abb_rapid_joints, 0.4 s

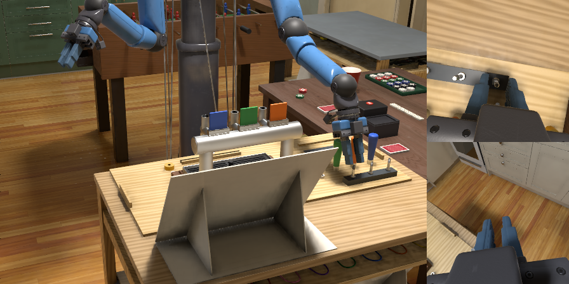R joints 43 -12 139 6 -78 -7, 392 -478 341, 63 -44 -64, -58 -81 0, 16. L joints 14 29 50 1 -54 -2, 670 359 86, 41 9 -91, 21 -98 0, 28. Torso joints 840. Base. Camera 2126 -322 838, -90 15 -41, 17 99 1
T_ROB_R: MoveAbsJ [43.5,-11.7,139.2,6.3,-77.7,-6.5], vmax, fine, tool0;
T_ROB_R: g_MoveTo 15.5;
T_ROB_L: MoveAbsJ [14.0,29.2,50.0,1.1,-54.5,-2.1], vmax, fine, tool0;
T_ROB_L: g_MoveTo 28.1;
Set_torso [839.5];
Set_base [0.0,0.0,0.0];

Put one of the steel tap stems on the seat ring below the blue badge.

T_ROB_L: MoveAbsJ [14.0,30.9,43.2,1.2,-49.4,-2.2], vmax, fine, tool0;
T_ROB_L: g_MoveTo 24.1;
Set_base [-0.1,0.2,0.0];
